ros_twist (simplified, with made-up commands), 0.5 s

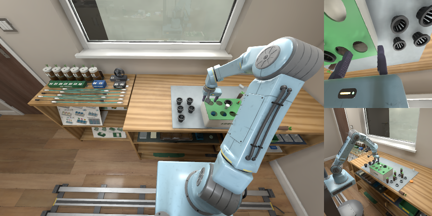R 545 -78 144, 0 1 -100, 5 100 1, 64. Base. Camera 16 187 698, 63 2 -78, 3 -100 0

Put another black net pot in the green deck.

twist: {linear: {x: -0.015, y: 0.172, z: -0.080}, angular: {x: -0.01, y: 0.00, z: 0.12}}
gripper: {position: 0.064}
cmd_vel: {linear: {x: 0.000, y: 0.000}, angular: {z: 0.000}}
